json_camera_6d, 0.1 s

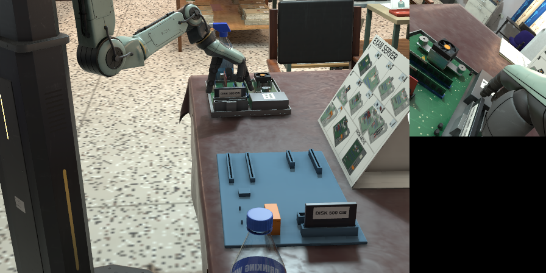R 81 -156 1735, 5 92 40, 100 -7 3, 80, tips 19 -11 148, 19 122 149, 8 53 83, -13 48 75. Base. Camera 1398, -2 -92 -40
{"arm": {"position": [0.081, -0.156, 1.735], "rotation": [-0.054, -0.393, 0.918, 0.997, -0.066, 0.031], "gripper": 0.080, "thumb": [0.019, -0.011, 0.148], "index": [0.019, 0.122, 0.149], "middle": [0.008, 0.053, 0.083], "ring": [-0.013, 0.048, 0.075]}, "base": [0.000, 0.000, 0.000]}

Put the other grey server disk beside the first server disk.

{"arm": {"position": [0.083, -0.170, 1.720], "rotation": [-0.053, -0.394, 0.918, 0.997, -0.065, 0.030], "gripper": 0.078, "thumb": [0.019, -0.011, 0.148], "index": [0.019, 0.121, 0.150], "middle": [0.008, 0.053, 0.089], "ring": [-0.013, 0.049, 0.080]}, "base": [0.000, 0.000, 0.000]}
